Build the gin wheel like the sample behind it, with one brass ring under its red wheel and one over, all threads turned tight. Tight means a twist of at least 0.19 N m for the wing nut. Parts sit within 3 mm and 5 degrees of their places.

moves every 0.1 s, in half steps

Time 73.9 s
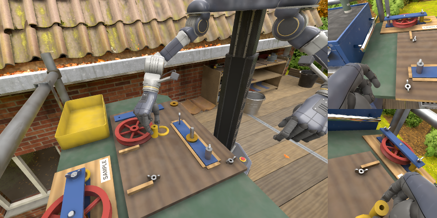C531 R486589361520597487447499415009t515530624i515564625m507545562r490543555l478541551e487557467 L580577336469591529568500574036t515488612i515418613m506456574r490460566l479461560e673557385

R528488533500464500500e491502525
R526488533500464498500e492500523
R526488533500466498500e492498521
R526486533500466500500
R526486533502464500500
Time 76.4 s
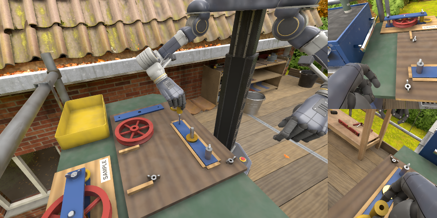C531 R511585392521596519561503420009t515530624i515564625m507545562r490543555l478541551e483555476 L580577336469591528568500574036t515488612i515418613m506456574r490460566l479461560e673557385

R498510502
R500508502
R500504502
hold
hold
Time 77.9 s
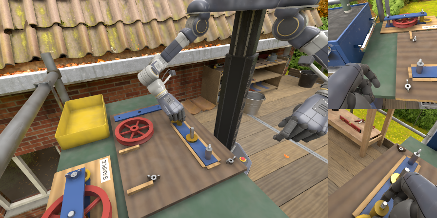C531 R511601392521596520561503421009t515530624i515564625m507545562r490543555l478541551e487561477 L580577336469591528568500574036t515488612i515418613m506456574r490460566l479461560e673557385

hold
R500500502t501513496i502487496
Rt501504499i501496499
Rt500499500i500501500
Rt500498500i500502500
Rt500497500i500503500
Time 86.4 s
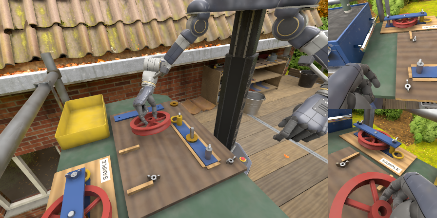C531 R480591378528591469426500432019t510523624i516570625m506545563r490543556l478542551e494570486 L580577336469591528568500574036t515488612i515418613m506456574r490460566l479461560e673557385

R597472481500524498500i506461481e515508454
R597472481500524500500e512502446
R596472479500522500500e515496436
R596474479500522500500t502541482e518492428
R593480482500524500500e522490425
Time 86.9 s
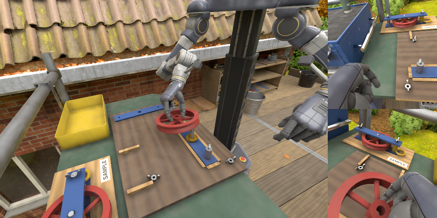C531 R507584371521591463413500450019t520523624i515570625m506545563r490543556l478542551e499570470 L580577336469591528568500574036t515488612i515418613m506456574r490460566l479461560e673557385

R585490485500522500500e527492433
R555512490500514500500e524500463
R522528498e513508495
R504522504e505508508
Re500502504
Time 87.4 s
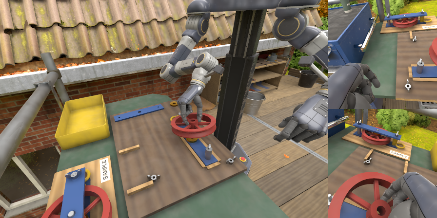C531 R522587367516591461407500462020t518523624i515570625m506545563r490543556l478542551e504571462 L580578336469591529568500574036t515488612i515418613m506456574r490460566l479461560e673557385

hold
hold
R500494500504500502500
R500494500508500503500t502541482i507460481
R500494502510500503500
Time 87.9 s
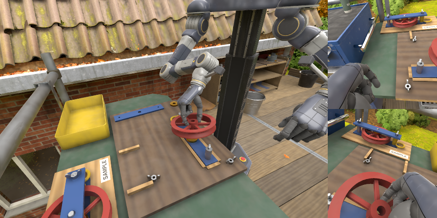C531 R522587367515592464407500462020t517523624i515570625m506545563r490543556l478542551e504569460 L580577336469591528568500574036t515488612i515418613m506456574r490460566l479461560e673557385

R500494502511500505500
R500494500511498505500
R500494500511500505500
R500494500511500505500
R500496502511500505500
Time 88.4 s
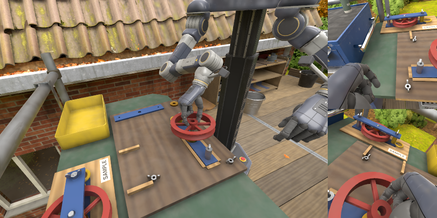C531 R522587367511596475408500462019t513523624i516570625m506545563r490543556l478542551e504566454 L580577336469591528568500574036t515488612i515418613m506456574r490460566l479461560e673557385

R500494502510498503500
R500494502510498503500
R500494502506500503500t508540483
hold
hold
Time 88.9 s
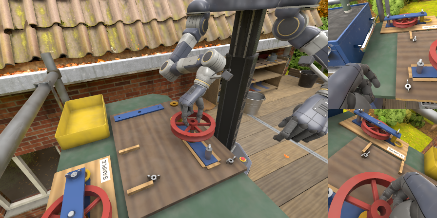C531 R522587367508598482408501461019t515523624i516570625m506545563r490543556l478542551e504563450 L580577336469591528568500574036t515488612i515418613m506456574r490460566l479461560e673557385

R500494502
hold
R500498502500494498500
R500502504502490498500
R501510506
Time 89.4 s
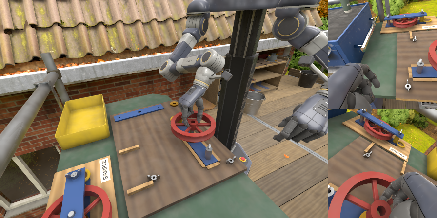C531 R522588367510598483409502458019t516523624i516570625m506545563r490543556l478542551e504564451 L580577336469591529568500574036t515488612i515418613m506456574r490460566l479461560e673557385

R500518504500496500500
R500532502e499508510
R500542502e501512512
R498542504e505514511
R500534504e505510510
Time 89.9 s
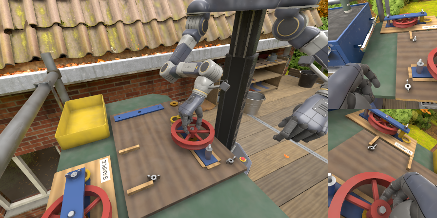C531 R522598367510598483410502456019t516523624i516570625m506545563r490543556l478542551e505567455 L580577336469591528568500574036t515488612i515418613m506456574r490460566l479461560e673557384

R500516502
hold
hold
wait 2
R500498504t503522494i502478493
Rt501500500i500499500
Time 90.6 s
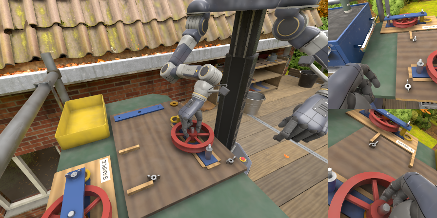C531 R522601367510598483410502456020t516523624i516570625m506545563r490543556l478542551e505568456 L580577336469591529568500574036t515488612i515418613m506456574r490460566l479461560e673557385

Rt500499500i500501500
Rt500498500i501502500
R500498502t500497500i501503500
Rt500492499i500507500m500499503r500499502l500499501
Rt499494500i499508500m500499507r500497503l500500503
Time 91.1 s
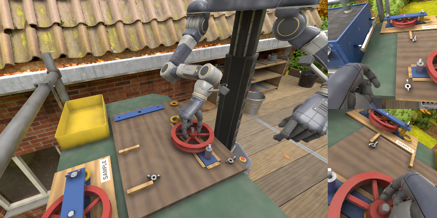C531 R522601367510598483410502456026t516519624i516574626m506545563r490543556l478542551e505568455 L580577336469591528568500574036t515488612i515418613m506456574r490460566l479461560e673557384

Rt499497500m500498507r500498506l500499503
Rt499501500i499499499m500500506r500499504l501498506 L488502519
Rt500502500i500497500m500500504l501499503 L467508550
Ri500497500m500500503r500500502l500500503 L452514576500498500500r500500501e489522511
Rm500500502r500500502l500500502 L445516586e485524512
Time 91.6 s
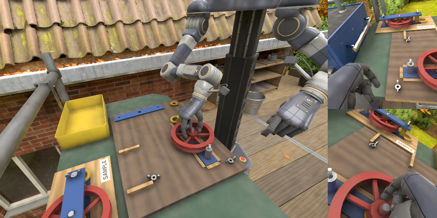C531 R522601367510598483410502456030t515516624i515578625m506543573r490540562l478540557e505568455 L574580345469591528567500574036t515488612i515418613m506456574r490460566l479461560e672560386

R498484502r500500502 L441518589500498500500e477530511
R500462502r500500502 L439518589e469534507
R490446505500496500500r500500502l501500501 L441518589500498500500e462536504
R471440511502488502500r500500502 L441518591e456538505
R452448519502480502500l500499501 L441518591500498500500e448540506
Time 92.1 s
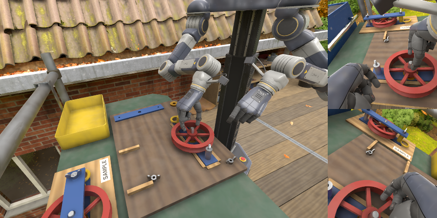C531 R519590368510598484412501453030t515516624i515578625m506543574r490540565l479540559e502564455 L557585369468591528566500575036t515488612i515418613m506456574r490460566l479461560e663569389

R434464525502472502500 L441518589e443540508
R425476528502468504500 L441518589500498500500e437542513
R424478526502468504500 L441518589e431540518
R426478526502468504500 L443518589498498500500
R424478526502466504500 L443518589498498500500
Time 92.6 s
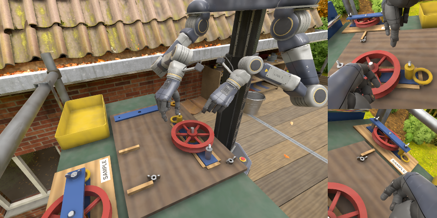C531 R500583375511599490429501429030t515516624i515578625m506543574r490540566l478539560e491562469 L541590394468591528565500576036t515488612i515418613m506456574r490460566l479461560e645581394

R424478526500466504500 L441518587500498500500
R424478526500468504500e471480545 L441518587500496500500
R436480523502472504500 L450514576
R454484519502478502500 L466514558e466518634
R467488514500484502500 L476512543e479502643
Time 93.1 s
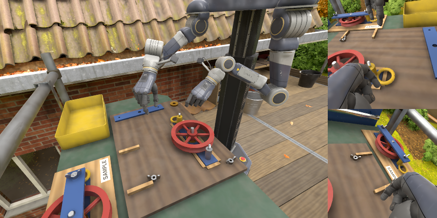C531 R481578381511599494451500413030t515516624i515578625m506543574r490540566l478539560e484558479 L527595415468591527563499578036t515488612i515418613m506456574r490460566l479461560e629589421

R471490511500486502500 L478506537e479492617
R471492509502486502500 L476508541e480488579
R469498509502486502500 L462512554500498502500e475484569
R471504511500486502500 L448516576500496502500e468476576
R483504508 L445516586e466472574
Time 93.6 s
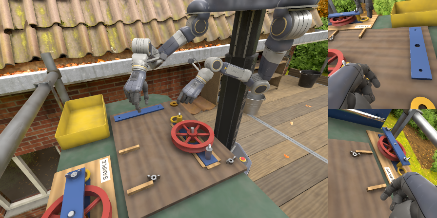C531 R473577384510599497463501407030t515516624i515578625m506543574r490540566l478539560e482555483 L519598427467591527562500578036t515488612i515418613m506456574r490460566l479461560e622585447

R496500504500498500500 L447518584e468472562
L464526558e479484532
L483534530500498500500e495496507
L495524511e500502498
L500508502e502502498
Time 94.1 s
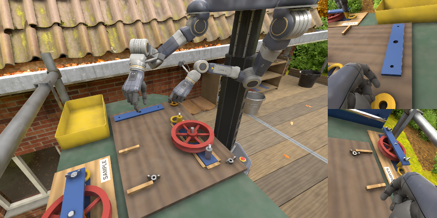C531 R472577385510599497465501406030t515516624i515578625m506543574r490540566l478539560e482555483 L508606443467591526561500579036t515488612i515418613m506456574r490460566l479461560e618581455

Le502500500
hold
hold
hold
L504500498
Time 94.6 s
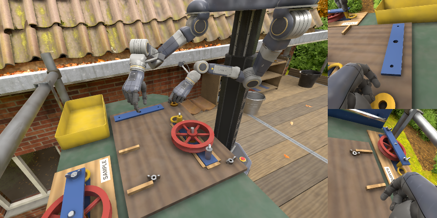C531 R472577385510599497465501406030t515516624i515578625m506543574r490540566l478539560e482555483 L508606443467591526561500579036t515488612i515418613m506456574r490460566l479461560e618581455

R504498498 L506500497
hold
R504498500
L502498500
hold
Ri500501500
Rt500494501i500507501
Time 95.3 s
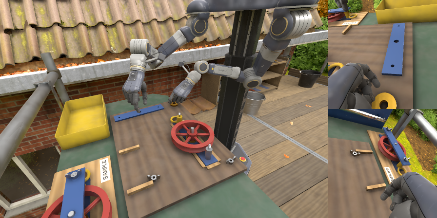C531 R472577384510599497465501406030t515516624i515578625m506543574r490540566l478539560e482555483 L508606443467591526561500579036t515488612i515418613m506456574r490460566l479461560e618582455

Rt500485501i500517501
Rt500477499i500522499
Rt500478498i500520497
hold
hold
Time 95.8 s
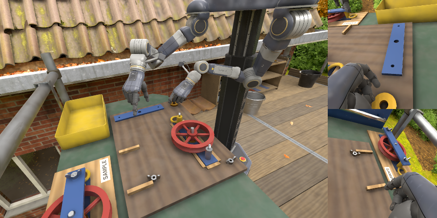C531 R472577384510599497465501406070t515489623i515605624m506543574r490540566l478539560e482555483 L508606443467591526561500579036t515488612i515418613m506456574r490460566l479461560e618582455

hold
hold
Rt500513502i500493502 L502510498
Rt500517501i500488502 L502520498
Rt500515498i500489501 L502522500
Rt500510493i500488495 L502518500
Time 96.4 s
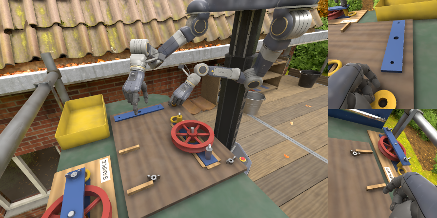C531 R472577384510599497465501406048t515505623i515593625m506543574r490540566l478539560e482555483 L508610443467591526561500579036t515488612i515418613m506456574r490460566l479461560e619582454

Rt500505493i500489490 L502510500
Rt500502495i500494493
Rt500502496i500498496
Rt500507497i500496501m500500499r500500499l501500499
Rt500502497i500499498m500500501r500500501l501500500 L502500500t501496495i501504495
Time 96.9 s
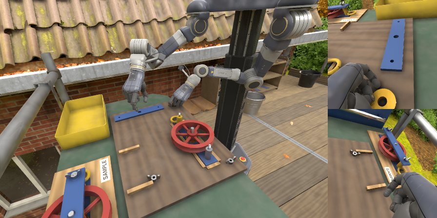C531 R472577384510599497465501406035t515513615i515582618m506544573r490540565l479539559e482555483 L508611443467591526561500579035t515488612i515418613m506456574r490460566l479461560e619582453

Rt500504499i500496499m500500499r500500499l500501499 L502504502t501495495i501505495
Rt501507499i501493498m500500497r500500497l500500498 L500508502
Rt500498500i500502499m500500501r500500501l500500501 L500510502t500496498i500504499
Rt500499500i500501500m500500501r500500501l501500500 L500508502t500495499i500505499
Rt499495499i499505498m500500502r500500502l500500501 Lt500498499i500502499
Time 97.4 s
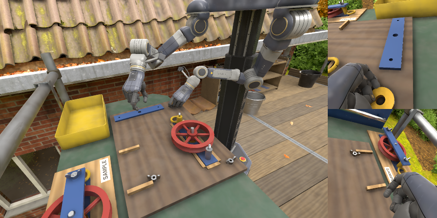C531 R472577384510599497465501406034t515513614i515581616m506543574r490540566l479539559e482555483 L507613443466591526561500579027t516482606i516424607m506456574r490460566l479461560e619582453

Rt500497499i500502499 L502504502t500493499i501507498m500500498r500500497l500499498
Lt501488497i502513496m500500497l501500497
Ri500501500 Lt501486497i502514496m500500497r500500497l501499497
L502496500t501486497i502514496m500500497r500500497l501499497
L502486500m500500497r500500497
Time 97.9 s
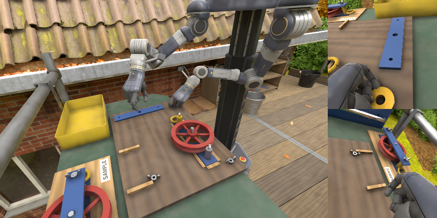C531 R472577384510599497465501406037t515511613i515583614m506543574r490540566l478539559e482555483 L507613443467591526561500579025t516481607i516425607m506456570r490460562l479460556e619582453

L502462500t501486496m500500497r500500497l500500498
L504438500m500500497r500500497l500500498e487496507
L505422489500498502500e480496504
L509420473m500500497r500499497l500499498e475494507
L514442442500494500500e479492510
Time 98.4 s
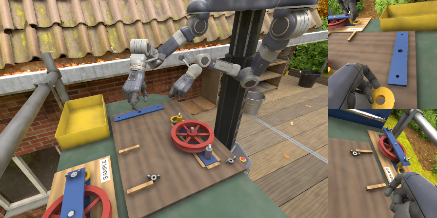C531 R472577384510599497465501406037t515511613i515583614m506543574r490540566l478539559e482555483 L508595439466590526560500580025t517481607i516425608m506456566r491459558l479459552e615581455

L519470413500488500500m500500497l500499498
L521486401500486500500m500499498r499499499
L523492397500486500500
L523494395500486500500e480506480
L523496395498486500500r500498499
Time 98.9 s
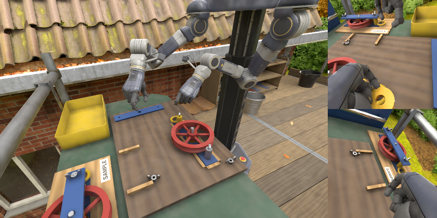C531 R472577384510599497465501406037t515511613i515583614m506543574r490540566l478539559e482555483 L513592410463591521549500587026t517481607i516425608m506455563r490458557l478459551e610581453

L523496395498486500500
L523494397500486500500
L523492397500484502500e458496482
L523494397500484502500e455494477
L523496397498486500500e445488480
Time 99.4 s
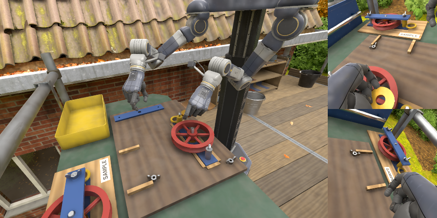C531 R472577384510599497465501406037t515511613i515583614m506543574r490540566l478539559e482555483 L519591381461591516536500593026t517481607i516425608m506455563r490457556l478459551e600580449

L522496403498488500500e433474491
L515508430500490500500e446474502
R502498502 L510520461e476486499
L506516483498496500500
hold
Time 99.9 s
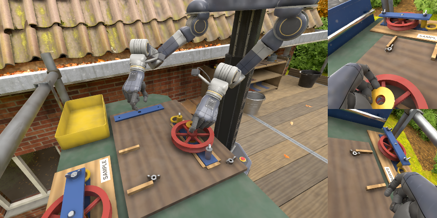C531 R472577384510599497465501406037t515511613i515583614m506543574r490540566l478539559e482555483 L521594367460591513530500595026t517481607i516425608m506455563r490457556l478459551e589576447

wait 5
L502498502
hold
hold
hold
L506508501504502500500
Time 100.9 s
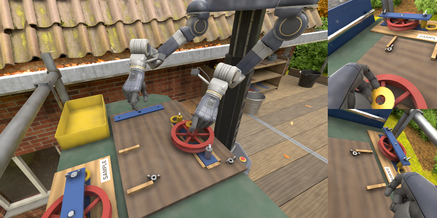C531 R472577384510599497465501406037t515511613i515583614m506543574r490540566l478539559e482555483 L521594367460591512530500595026t517481607i516425608m506455563r490457556l478459551e590576448

L508516501506502499500
L506520499504500502500
L504520500
L502524502
L502524502
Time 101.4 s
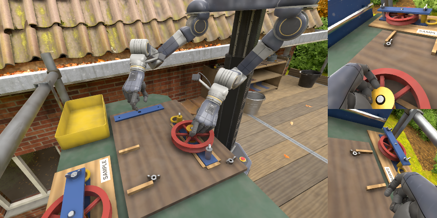C531 R472577384510599497465501406037t515511613i515583614m506543574r490540566l478539559e482555483 L522599367460590516531497595026t517481607i516425608m506455563r490457556l478459551e592577447

L502516502
hold
hold
R488512517500488502500 Lt500489497i502511497
R472526535500476504500 L502498500t500496499i501504499
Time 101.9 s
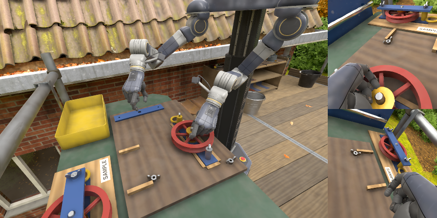C531 R471578386509600498468500405037t515511613i515583614m506543574r490540566l478539559e482556484 L522602367459590515531498595026t517481607i516425608m506455563r490457556l478459551e593578447

R463532544500470504500 L502496500t500501500i500499500
R461534547498466504500 L502490502t499502501i499498500
R461534547498466504500 L502468502t500503502i499497501
R461534547498466504500 L502446504500498500500t499505504i499496503
R461534547500466504500e498496518 L494438519500494500500t499506505i499495506m500501505r500502503l500500503e471478513
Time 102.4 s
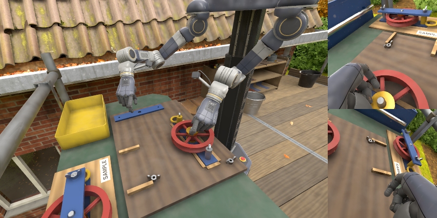C531 R459588399506600499499499400037t515511613i515583614m506543574r490540566l478539559e484559493 L522595368459590515530497595031t516484609i516421609m506455563r490457556l478459551e589576448

R461534548501468506500e494492515 L482442540500488500500m500502507l500501503e483478528
R461534548499468506500 L471472566500480500500m500501507r500502507l501502506e507482548
R461534547498466504500 L461504585498474502500t500501501m500500506r500500504l500501504e526484557
R461534547500466504500 L456520593498472502500r500500503l500500503e530484557
R464536542501468506500 L456522593500472502500r500500502l500500502e521480546
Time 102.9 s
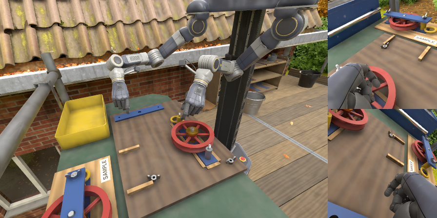C531 R447598412502600500530499405037t515511613i515583614m506543574r490540566l478539559e482557496 L512590386457590506511498599037t515489613i515417614m506457573r490459562l478460557e592571461

R477540529500478504500 L456520593500472502500m500500501r500500502e512478537
R490538515500490502500 L456520593498472502500m500500501r500500502
R499522506500496502500 L456522591498472502500r500500502l501500501
L456520591500470502500
L456518591500470502500r500501501
